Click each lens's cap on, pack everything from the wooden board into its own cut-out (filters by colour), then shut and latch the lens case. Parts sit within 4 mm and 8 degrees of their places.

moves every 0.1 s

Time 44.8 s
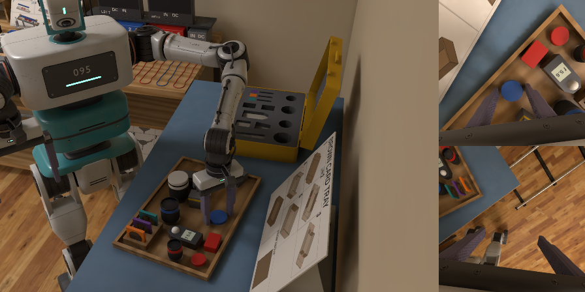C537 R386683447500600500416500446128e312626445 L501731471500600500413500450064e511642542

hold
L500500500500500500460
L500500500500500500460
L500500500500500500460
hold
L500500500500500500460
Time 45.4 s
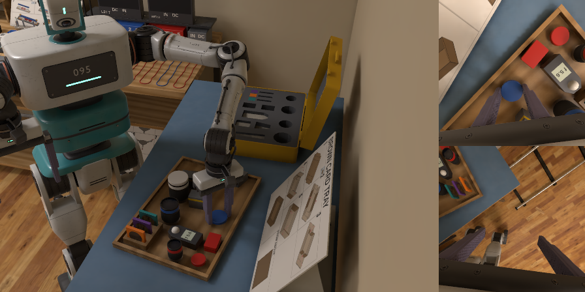C537 R386683447500600500416500446128e312626445 L501731471500600500413500450050e511642542

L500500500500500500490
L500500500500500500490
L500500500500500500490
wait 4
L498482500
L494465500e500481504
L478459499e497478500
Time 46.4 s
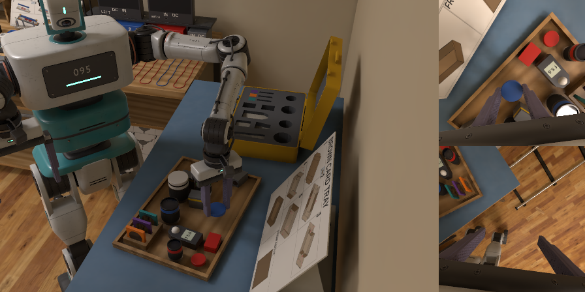C537 R387683447500600500416500446128e312626445 L498721471500600500413500450050e511638544

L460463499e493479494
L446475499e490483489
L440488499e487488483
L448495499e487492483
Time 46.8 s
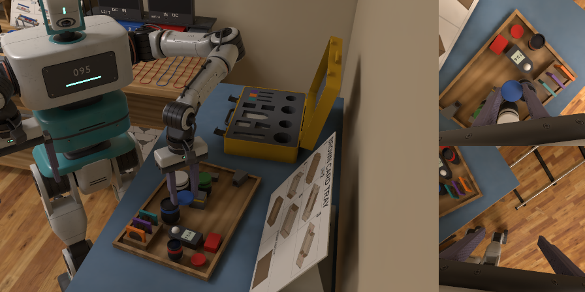C537 R386683447500600500416500446128e312626445 L478712471501600500413501450050e507631539

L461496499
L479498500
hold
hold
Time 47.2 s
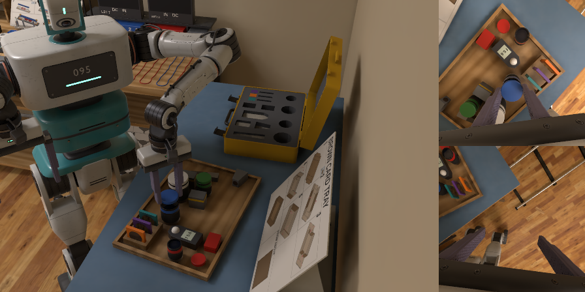C537 R386683447500600500416500446128e312626445 L467711471500600500413500450050e504629535

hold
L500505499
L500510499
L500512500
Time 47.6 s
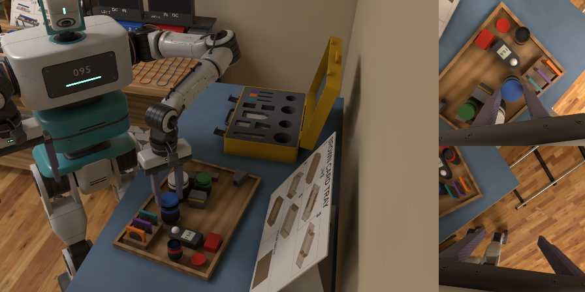C537 R386683447500600500416500446128e312626445 L467714470500600500413500450050e504631534

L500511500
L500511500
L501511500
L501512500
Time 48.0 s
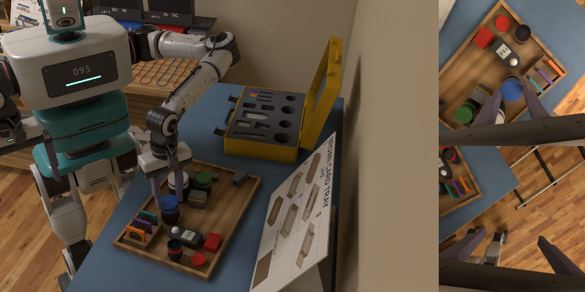C537 R386682447500600500416500446128e312626445 L467716471500600500413500450050e504632534

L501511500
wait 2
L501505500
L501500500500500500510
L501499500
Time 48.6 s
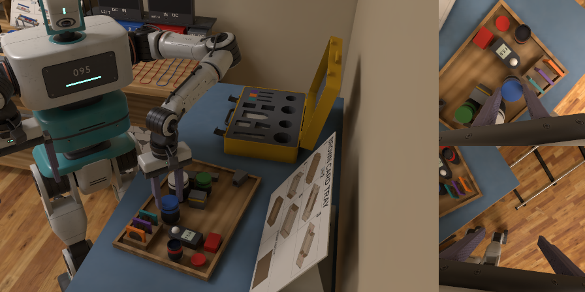C537 R386683447500600500416500446128e312626445 L467716471500600500413500450050e504632534

hold
L500499500
hold
hold
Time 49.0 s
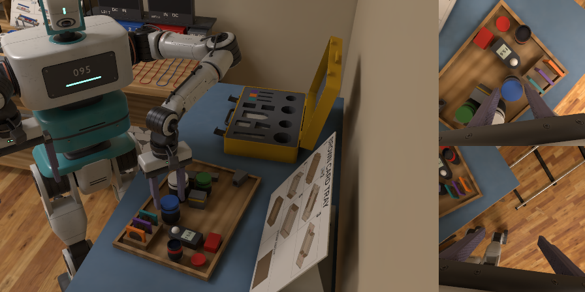C537 R386683447500600500416500446128e312626445 L467716471500600500413500450060e504632534

L500498500
L501488499500503500500
L503479496500507500491e498488502
L515482485500515500500
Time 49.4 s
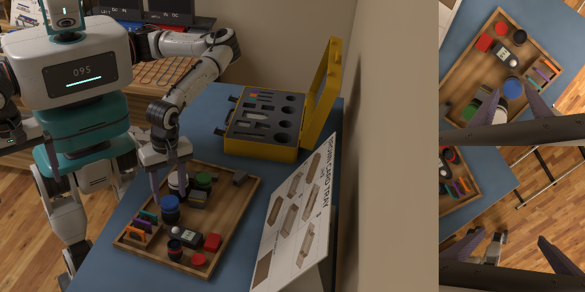C537 R386683447500600500416500446128e312626445 L468710469500600500409500458060e504630535

L527489473500523500485
L532495467500528501500
L532500468500528500500
L525502475500523499497
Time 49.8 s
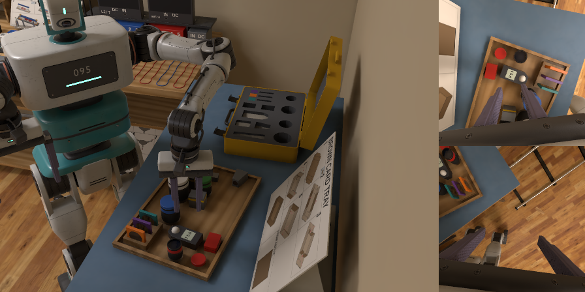C537 R386683447500600500416500446128e312626445 L481708457499600500400499493045e500634529

L517502483499517499500
L509502491499509499500
L504501497
hold
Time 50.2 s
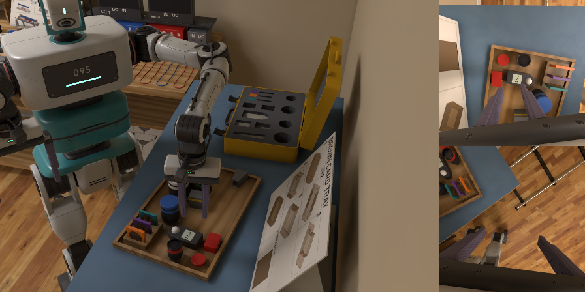C537 R386683447500600500416500446128e312626445 L485709452500600500400500509042e498636526

hold
B500500499
B500500491
B500500478
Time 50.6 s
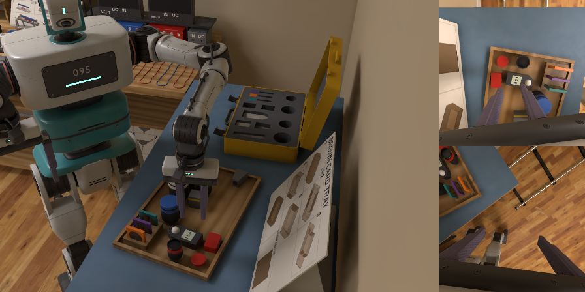C537 R384683447500600500415500447128e311626446 L484709450500600500401500510042e498636525

L498500499 B500500472
B500500479
L501500500
L502500501
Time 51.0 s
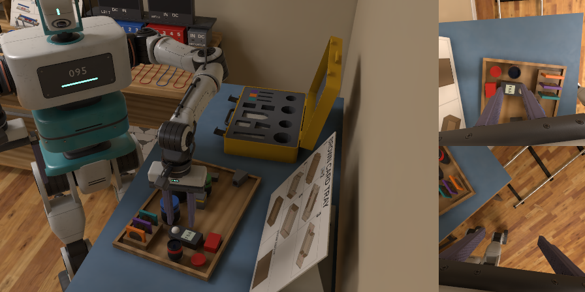C537 R379683447500600500412500452128e304626451 L478709445500600500401500515042e495636518

hold
hold
hold
L506505494500503500500
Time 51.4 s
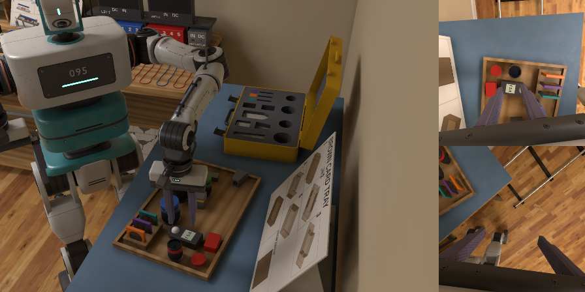C537 R379683447500600500412500452128e305626451 L478709445500600500401500516042e496636518

L512510487500507500500
L516515480500510500500
L520516476500511500500
L518514480500509500500
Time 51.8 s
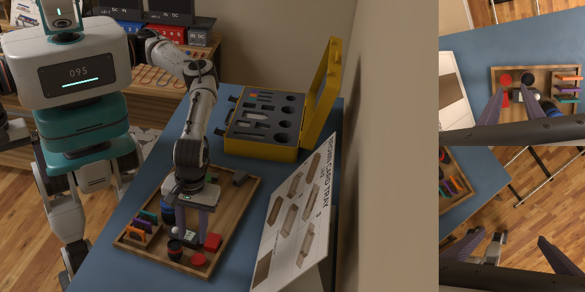C537 R379683447500600500412500452128e305626451 L485714437499600501404499528042e489642512

L512510485499507499500
L507505492499504499500
hold
hold
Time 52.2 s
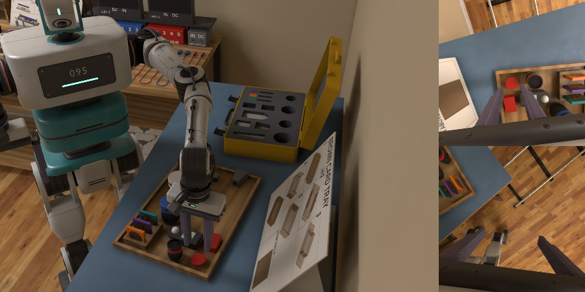C537 R379683447500600500412500452128e305626451 L488717434500600500406499535042e483645508

L500500499
hold
hold
L500511500
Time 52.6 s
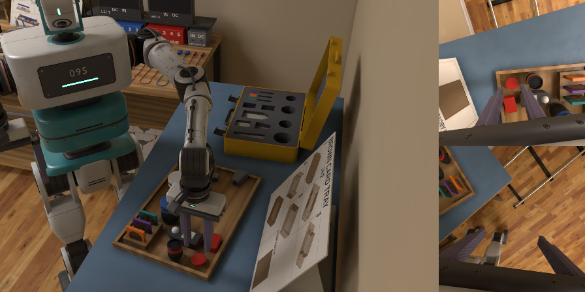C537 R379683447500600500412500452128e305626451 L488717433500600500406500535042e483645508

L500522500
L500528500
L500526500
L500520500
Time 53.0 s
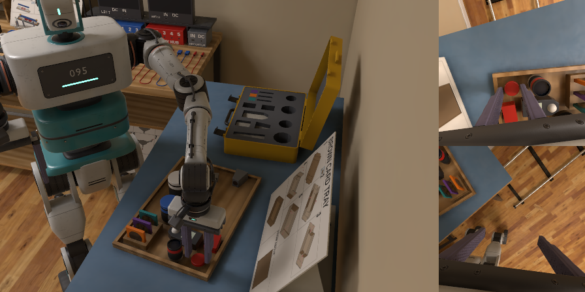C537 R379683447500600500412500452128e305626451 L488729434500600500406500534042e482651508

L500513500
L500506500
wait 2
L500500500500500500460
L500500500500500500460
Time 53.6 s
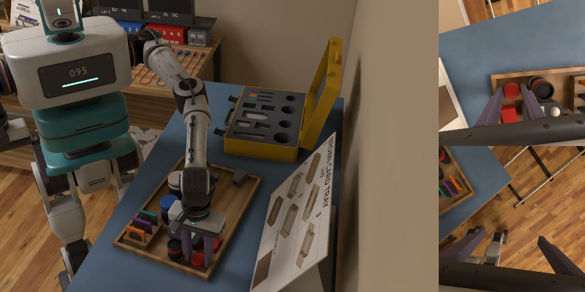C537 R379683447500600500412500452128e305626451 L488731434500600500406500534042e482653508

L500500500500500500460
hold
L500500500500500500490
L500500500500500500490
L500500500500500500490
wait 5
L500488500
